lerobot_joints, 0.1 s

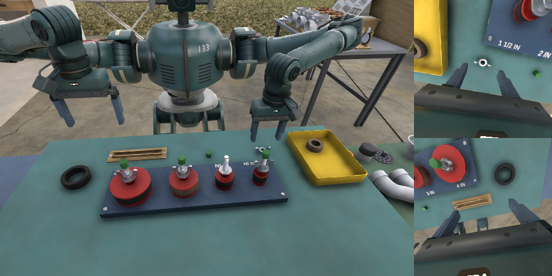R joints 122 54 -95 110 -65 102 -121, 389 -231 171, 0 0 -100, -1 -100 0, 110. L joints 126 56 -118 122 -71 83 -120, 374 226 69, 0 0 -100, 0 -100 0, 67. Torso joints 268. Base. Camera 837 -4 473, -76 8 -65, 10 99 1
{"right_j1.pos": 122.0, "right_j2.pos": 54.1, "right_j3.pos": -95.5, "right_j4.pos": 110.4, "right_j5.pos": -65.3, "right_j6.pos": 102.4, "right_j7.pos": -121.4, "right_grip.pos": 100, "left_j1.pos": 126.5, "left_j2.pos": 55.6, "left_j3.pos": -117.7, "left_j4.pos": 121.7, "left_j5.pos": -71.3, "left_j6.pos": 82.8, "left_j7.pos": -120.1, "left_grip.pos": 61, "t1.pos": 267.7, "forward.pos": 0.0, "left.pos": 0.0, "turn_left.pos": 0.0}

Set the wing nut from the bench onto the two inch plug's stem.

{"right_j1.pos": 122.0, "right_j2.pos": 54.1, "right_j3.pos": -95.5, "right_j4.pos": 110.5, "right_j5.pos": -65.4, "right_j6.pos": 102.4, "right_j7.pos": -121.4, "right_grip.pos": 100, "left_j1.pos": 125.9, "left_j2.pos": 55.6, "left_j3.pos": -117.9, "left_j4.pos": 121.9, "left_j5.pos": -71.9, "left_j6.pos": 82.4, "left_j7.pos": -119.9, "left_grip.pos": 61, "t1.pos": 267.8, "forward.pos": 0.1, "left.pos": 0.0, "turn_left.pos": 0.0}
